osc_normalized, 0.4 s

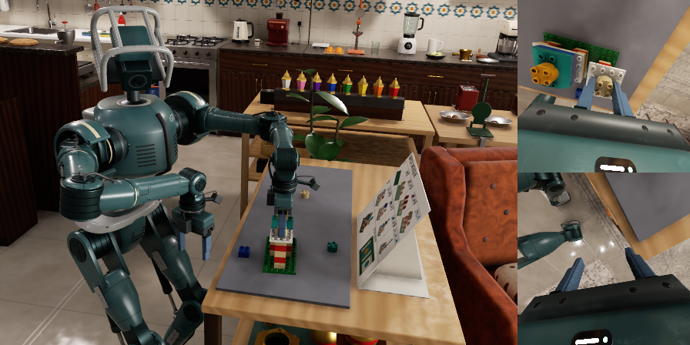R 353 -129 86, 1 0 -100, 100 0 1, 75. L 535 35 138, 0 0 -100, 47 -88 0, 30. Base. Camera 1086 -1015 811, -48 79 -39, 85 53 3

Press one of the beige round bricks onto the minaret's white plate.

[0.000, 0.000, 0.000, 0.000, 0.000, 0.000, -0.36, 0.002, -0.002, 0.070, -0.004, -0.001, 0.002, 0.21, 0.000, 0.000, 0.000]
